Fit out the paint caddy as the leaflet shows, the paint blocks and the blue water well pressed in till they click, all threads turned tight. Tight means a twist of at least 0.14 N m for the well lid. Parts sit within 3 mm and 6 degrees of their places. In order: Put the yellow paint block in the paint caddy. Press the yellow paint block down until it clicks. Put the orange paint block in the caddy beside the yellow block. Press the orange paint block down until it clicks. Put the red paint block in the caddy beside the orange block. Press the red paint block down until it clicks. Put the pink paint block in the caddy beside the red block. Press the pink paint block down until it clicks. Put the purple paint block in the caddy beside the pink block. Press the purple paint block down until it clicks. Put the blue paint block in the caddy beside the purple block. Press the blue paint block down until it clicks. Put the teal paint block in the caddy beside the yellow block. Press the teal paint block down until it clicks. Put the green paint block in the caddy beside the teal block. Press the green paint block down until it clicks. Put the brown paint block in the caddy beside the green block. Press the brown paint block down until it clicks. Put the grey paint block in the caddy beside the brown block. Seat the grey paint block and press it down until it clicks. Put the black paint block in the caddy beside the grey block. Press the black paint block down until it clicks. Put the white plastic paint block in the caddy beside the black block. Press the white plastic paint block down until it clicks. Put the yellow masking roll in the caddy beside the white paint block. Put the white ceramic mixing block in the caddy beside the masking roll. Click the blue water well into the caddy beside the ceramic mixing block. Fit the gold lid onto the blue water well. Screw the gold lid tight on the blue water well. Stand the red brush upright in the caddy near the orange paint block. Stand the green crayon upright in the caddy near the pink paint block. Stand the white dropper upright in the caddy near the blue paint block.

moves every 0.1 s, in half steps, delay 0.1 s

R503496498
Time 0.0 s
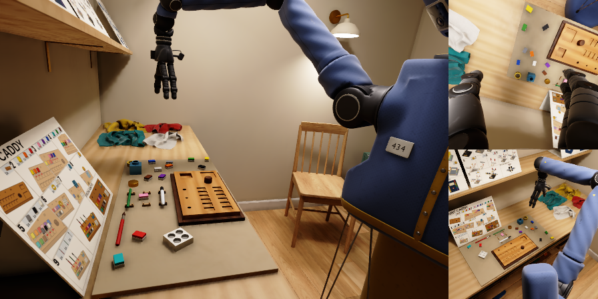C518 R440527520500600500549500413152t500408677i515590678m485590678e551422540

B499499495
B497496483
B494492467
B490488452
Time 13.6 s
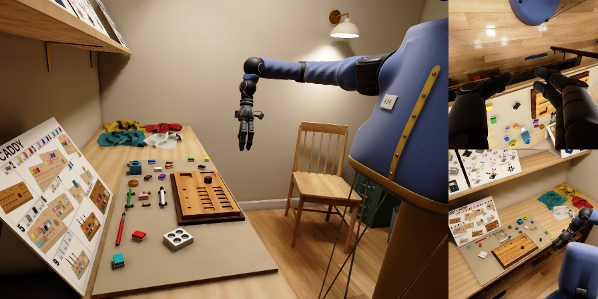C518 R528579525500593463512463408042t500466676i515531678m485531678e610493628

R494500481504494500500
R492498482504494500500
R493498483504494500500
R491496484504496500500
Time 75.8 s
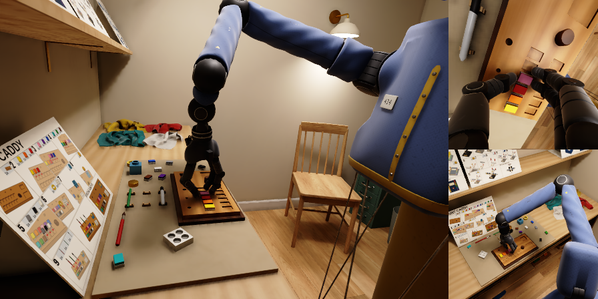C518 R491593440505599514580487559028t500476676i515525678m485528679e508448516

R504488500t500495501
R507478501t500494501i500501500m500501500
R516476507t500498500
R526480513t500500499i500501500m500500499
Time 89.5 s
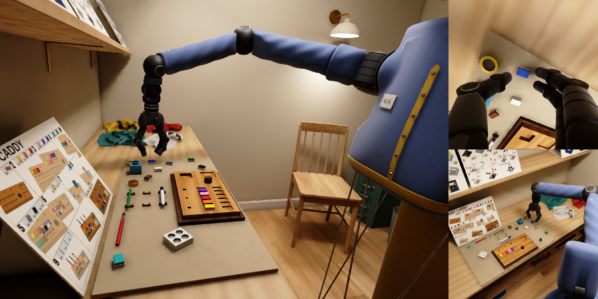C518 R428591520499600500576501565043t500466677i515532678m485532678e522466564

R502504499
R500514500
R500526500500502500500e489530492
R499532498e489546497
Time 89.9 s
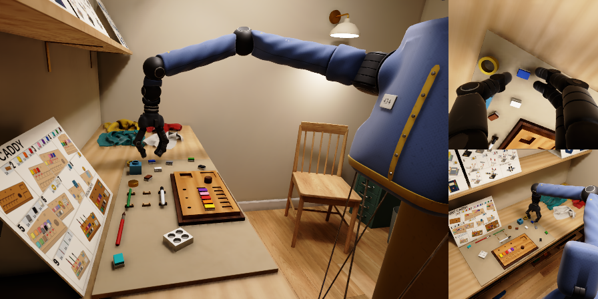C518 R427595521500600500577500564043t500466677i515532678m485532678e521468563

R500530500500502500500e489546497
R503520501
hold
R503498498
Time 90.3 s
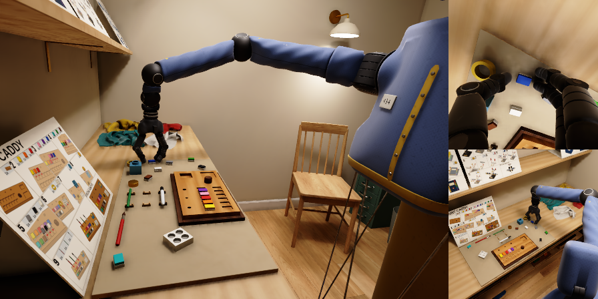C518 R427600521500600500577500564043t500466677i515532678m485532678e520473564

hold
Rt500505500i500496500m500495500
Rt500506500i500490500m500494500
Rt500506500m500494500
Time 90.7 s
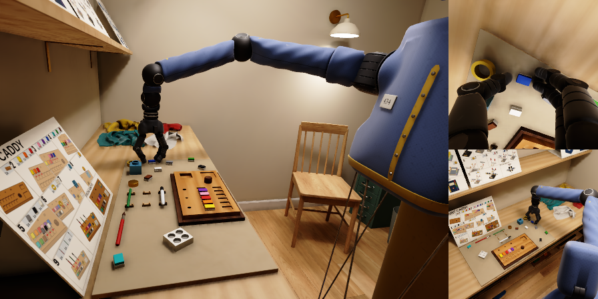C518 R427600521500600500577500564038t500469677i515530678m485530678e521473564

Rt500506500i500495500m500494500
Rt500502500i500499500m500498500
Rt500505498i500497499m500496498
Rt500502499i500499500m500498499
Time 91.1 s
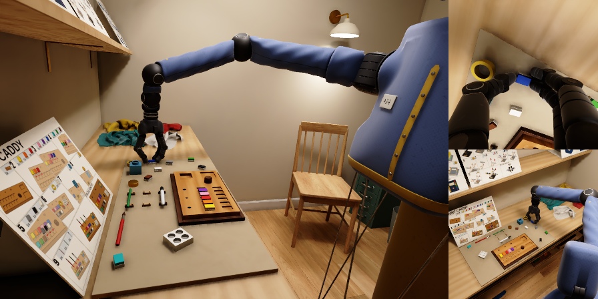C518 R427600521500600500577500564026t500475677i515523678m485524678e521473564

R502498499t500505499i500497499m500496499
Rt500507498i500496499m500494499
Rt500507498i500495499
Rm500492498
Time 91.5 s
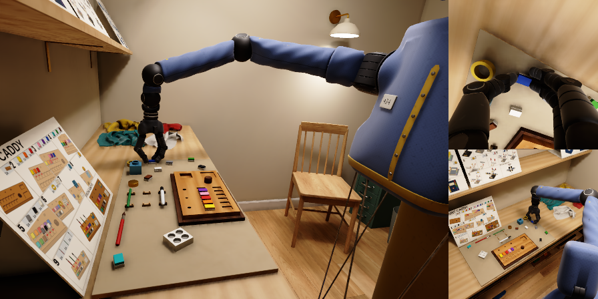C518 R427600521500600500577500564021t500478676i515519677m485524678e520474564

hold
Rm500493498
Rt500504499i500501500
Rt500503499m500494498
Rm500495499
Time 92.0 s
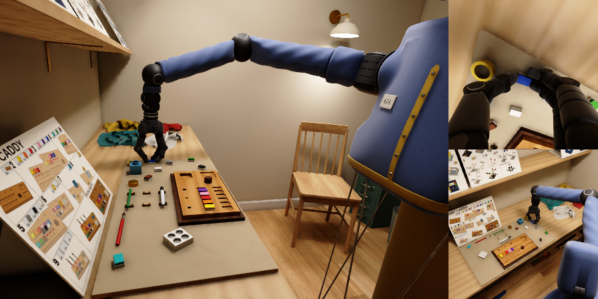C518 R427600521500600500577500564020t500478676i515517677m485524678e520474564

R503496498i500501501
Rm500494499
Ri500501500
Rt500502500m500495499
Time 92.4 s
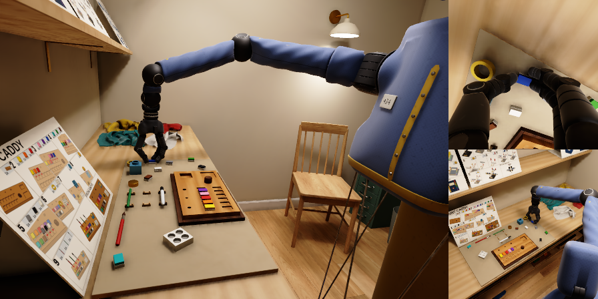C518 R427600521500600500577500564021t500478676i515518677m485524678e521473564

Ri500501500
R502490499
R503478498t500502499
R508456493m500497499
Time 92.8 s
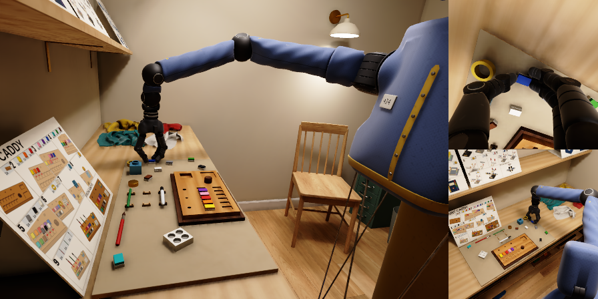C518 R427599521500600500577500564022t500477677i515519677m485523678e521473564

R517432481t500501500i500502501
R535430460500502500500
R560452435t500502500i500501500m500496499
R576476419502504499500t500503499i500499500e506484503
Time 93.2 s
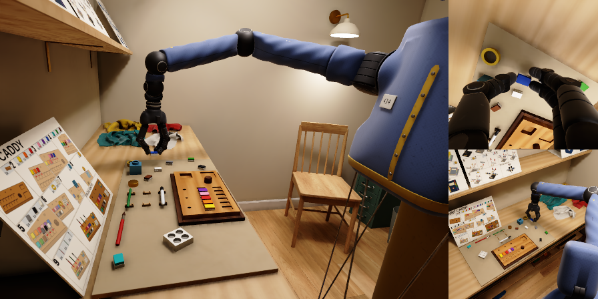C518 R432587515499600500578501563023t500476677i515520678m485523678e523468567

R583490410
R583494410499504498500t500502499i500501500m500497499
R583498410i500501500
R583500410501504497500
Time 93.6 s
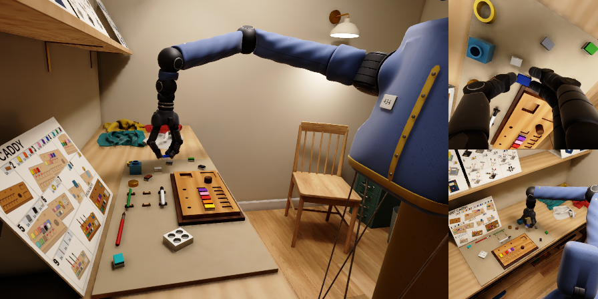C518 R449585497499600500580501561023t500476677i515520678m485523678e525465568

R583498407505504497500e478496464
R584498405507504496500t500503499i500499500e472484449
R582496406509504495500m500496499e467462429
R583498407510504494500e464466419
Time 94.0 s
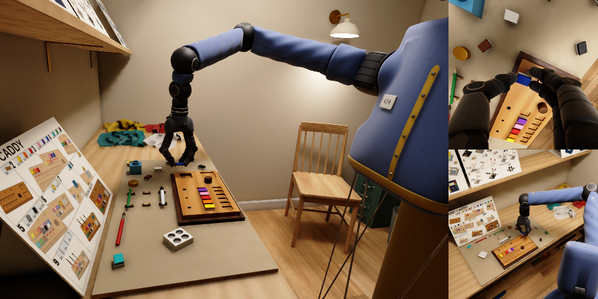C518 R466586478500600504581498558023t500476677i515520678m485523678e521463562

R582498408510504494500e465474417
R578502415510504494500e468464406
R568510425509502495500e471470411
R548518446505502497500e476496438
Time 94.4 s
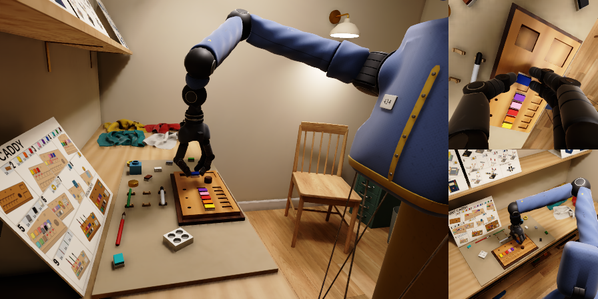C518 R483586460503599512583491555022t500476677i515520678m485523678e514454543

R526526472m500497499
R509522492
hold
hold
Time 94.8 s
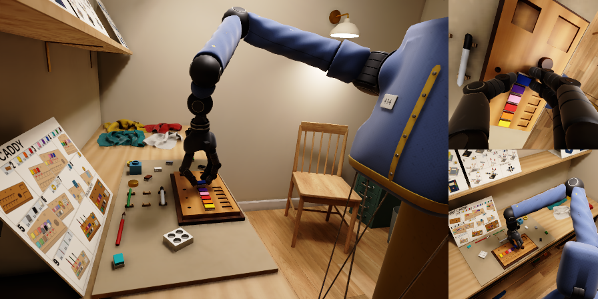C518 R487591455504599514583489555023t500476677i515520678m485523678e511455535

hold
hold
hold
hold
hold
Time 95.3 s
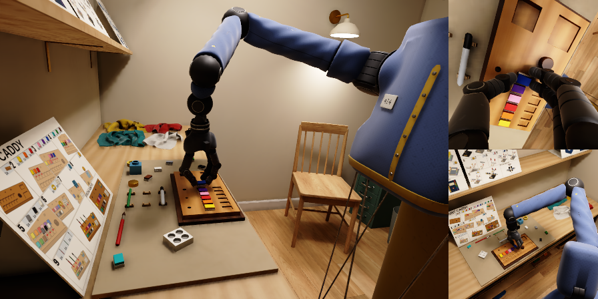C518 R487591455504599514583489555023t500476677i515520678m485523678e511455535

R502498499
R502498499502500499500
hold
hold
R503502496
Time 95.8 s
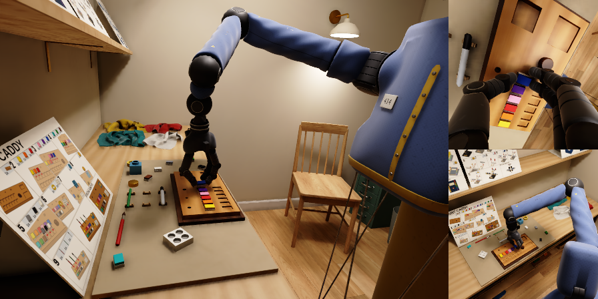C518 R487591455505599514583488555023t500476677i515520678m485523678e510455534

R504504495
R504506495
R503506494
R501504493
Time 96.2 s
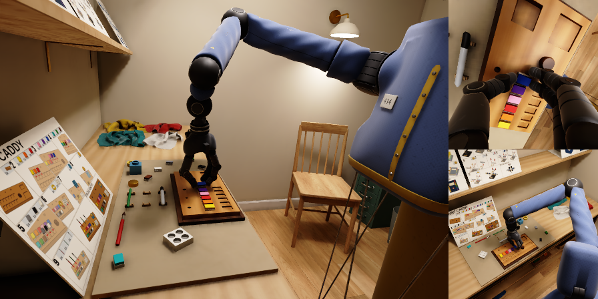C518 R488593454505599514583488555023t500476677i515520678m485523678e510456533

R499500494
hold
R502498499t500501500
Rm500499500
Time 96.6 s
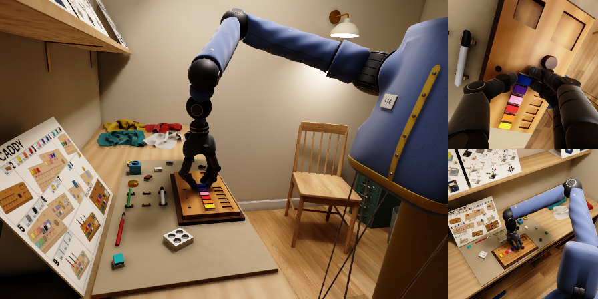C518 R487593453505599514583488555022t500477676i515520678m485524678e510456532

Rt500499500i500501500m500501500
Rt500497500i500503500m500502500
Rt500496500i500504500m500503500
hold
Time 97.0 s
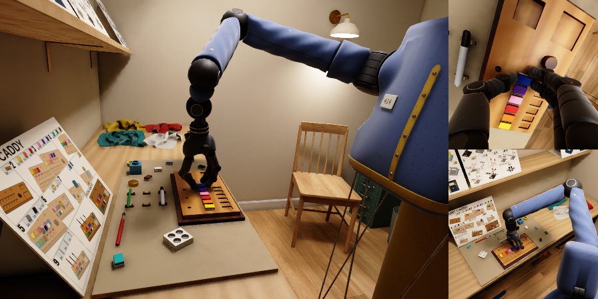C518 R487593453505599514583488555025t500476676i515521678m485526679e510456533

Rt500497500m500501500
hold
R503496498t500498501
R503486498t500498501
R505478502t500497501i500501500
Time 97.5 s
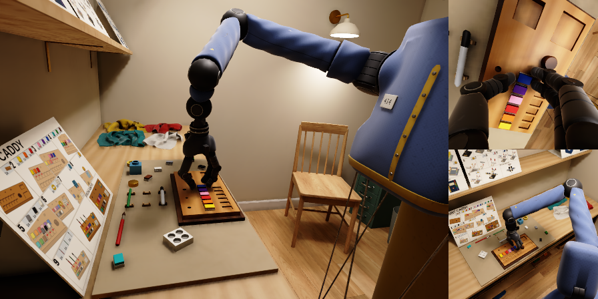C518 R488593453505599514583488555030t500473676i515524678m485527679e510456533

R516476507t500499500i500503500
R526482510
R535492513
R532500512
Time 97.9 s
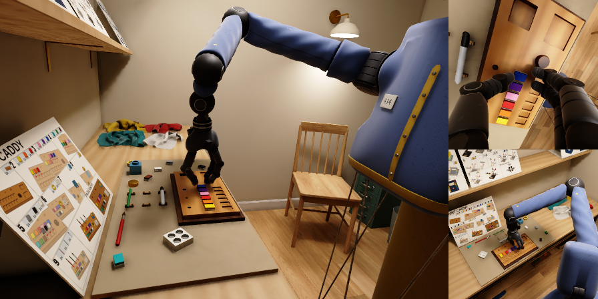C518 R490589455505599514583488555033t500471677i515526678m485527679e511454535

R520508507
R508514502
R503518498
R504522500e494512494
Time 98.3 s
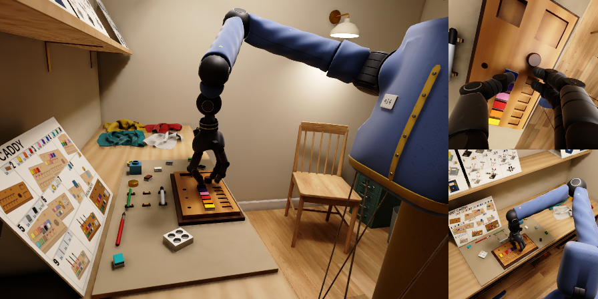C518 R494591457504599514583489555032t500472676i515527678m485527679e512455538

R505520502
hold
Rt500497502
hold
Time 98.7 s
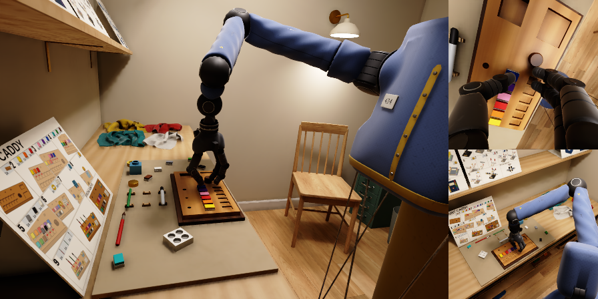C518 R494591456503599513583491555031t500474675i515527678m485527679e512455538

R506516503t500496503
R506504503504498495500
R506490503t500495503
R504478500
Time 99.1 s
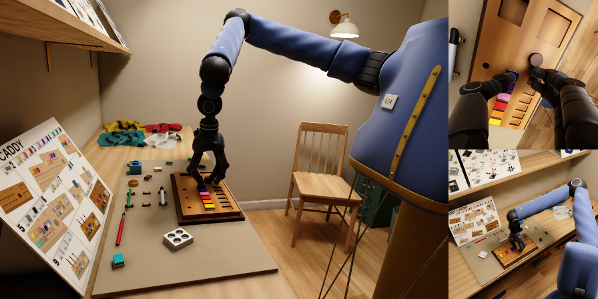C518 R494591457503599513583490555032t500472677i515527678m485527679e512454539

R500470491503504498500t500494501i500504500m500503499
R487472461498516501500t500496499i500505500m500505499
R472482429495528503500t500498499
R457492407494540506500e476516440
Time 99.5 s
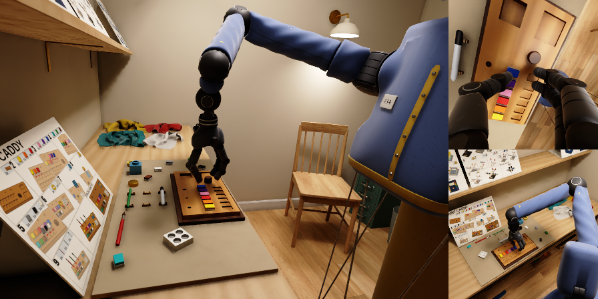C518 R493587454504599513585490551040t500467678i515530678m485530678e512453537

R452496394492546507500i500501500e474520432
R450498390492548507500e475526434
R451496392491548508500e476530438
R451496392491546509500e477532435
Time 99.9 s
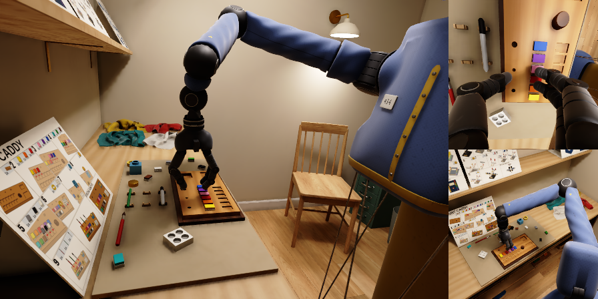C518 R483586432504600507597495522043t500466677i515532678m485532678e507456522

R450496390491548509500e479532429
R451498388494548506500e481530417
R451498388497546504500e484530401
R451498388499548503500e487528390
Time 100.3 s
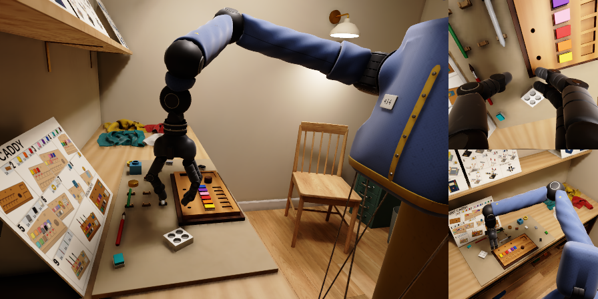C518 R472586410501600501599499487043t500466677i515532678m485532678e502462505

R451500388499548503500e497506380
R449498389499548503500e503504374
R451498392499546503500e506520380
R455504404499542503500e506538389
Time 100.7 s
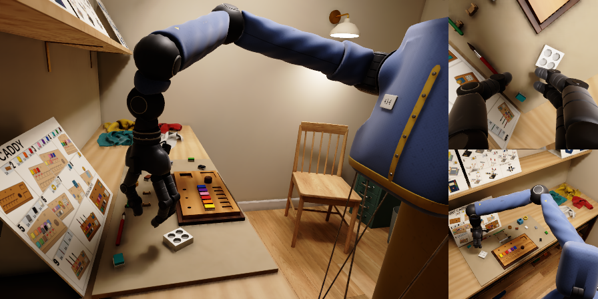C518 R461586386501600501589499454043t500466677i515532678m485532678e501464480

R462514420499534503500
R477524451499522503500
R492526482
R499516498
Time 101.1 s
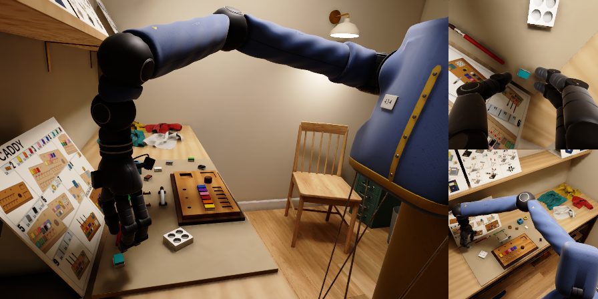C518 R453590369502600501574499433043t500466677i515532678m485532678e503472460

R500502500499500503500
R502498499
hold
hold
